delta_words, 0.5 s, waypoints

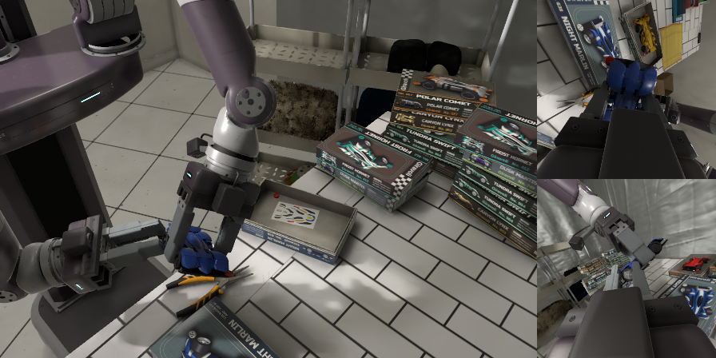R -168 486 420, 97 -21 13, 16 14 -98, 23. L -107 493 394, -37 78 -50, -81 -53 -23, 58. Camera 670, -1 67 74, 100 1 0

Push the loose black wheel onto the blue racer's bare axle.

R left 4 up 5 near 2 tipaway 1 ccw 1 tipleft 2 close 10 L left 3 up 1 near 1 ccw 1 tipleft 1 close 10
